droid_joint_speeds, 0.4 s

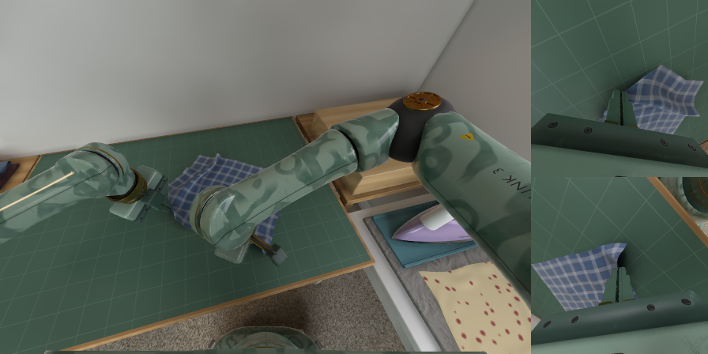R joints 98 -2 -107 113 104 -105 82, 353 39 831, 23 -9 -97, -90 36 -25, 2. L joints 46 61 -46 128 91 -104 -24, 436 262 831, 23 -10 -97, 90 -35 25, 1. Torso joints 255. Base. Head 0 52. Camera 177 1 1282, 62 0 -78, 0 -100 0

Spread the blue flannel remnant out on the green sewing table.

[0.00, -0.01, -0.01, 0.00, -0.01, 0.00, 0.01, 0.98, -0.01, 0.00, 0.00, 0.00, -0.02, 0.02, -0.01, 0.98, 0.000, 0.000, 0.000, 0.000, 0.00, 0.00]
